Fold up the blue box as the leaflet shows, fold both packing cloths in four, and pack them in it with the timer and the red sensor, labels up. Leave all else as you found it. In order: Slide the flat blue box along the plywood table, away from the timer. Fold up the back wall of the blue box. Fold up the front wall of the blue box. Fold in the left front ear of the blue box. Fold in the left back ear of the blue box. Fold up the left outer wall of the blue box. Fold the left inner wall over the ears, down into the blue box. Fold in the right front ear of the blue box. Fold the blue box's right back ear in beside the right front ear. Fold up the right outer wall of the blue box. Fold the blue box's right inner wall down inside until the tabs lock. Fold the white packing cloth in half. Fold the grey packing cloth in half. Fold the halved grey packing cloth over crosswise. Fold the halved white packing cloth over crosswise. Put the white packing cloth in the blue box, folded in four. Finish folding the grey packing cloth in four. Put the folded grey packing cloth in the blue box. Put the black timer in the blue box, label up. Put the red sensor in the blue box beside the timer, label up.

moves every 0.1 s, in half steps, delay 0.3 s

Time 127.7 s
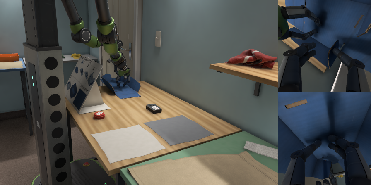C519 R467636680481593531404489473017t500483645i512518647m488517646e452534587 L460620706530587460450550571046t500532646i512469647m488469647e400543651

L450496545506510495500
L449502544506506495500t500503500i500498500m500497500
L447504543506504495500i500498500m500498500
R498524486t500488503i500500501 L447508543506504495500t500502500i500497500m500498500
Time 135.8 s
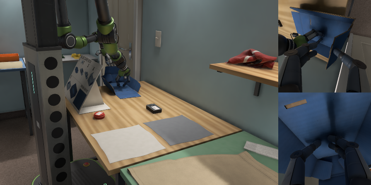C519 R467636680481593531404489473017t500482646i512517647m488517646e452534587 L446602695541586468464547581041t500532645i512474646m488474646e381549628

Rt500487504 L511522483t500495500i500503500m500503500
L506514489497500498500t500495500i500504500m500504500
L502508497t500494499i500505499m500505499
Lt500493498i500505499m500505499
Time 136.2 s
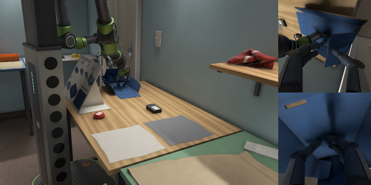C519 R467636680481593532404489473017t500482646i512517647m488517646e452534587 L448605691543583464465552578033t500527645i512477646m488477646e381549627

Lt500492498i500505499m500505499
Lt500493498i500505499m500505499
L503506500496502502500t500493499i500505499m500505499
L504514501494504505500t500493499i500505499m500505499
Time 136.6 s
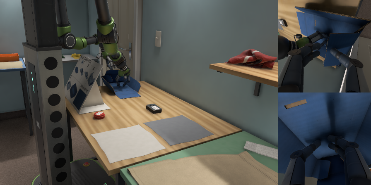C519 R467636680481593531404489473017t500482646i512517647m488517646e452534587 L448606691543583464466552578022t500522643i512482645m488482645e381549627

L505520504491506508500t500493499i500505499m500505499
L505524504490508510500t500493498i500506499m500506499
L503524510487510510500t500494498i500506499m500506499
L499526517487510510500t500494499i500506499m500506499
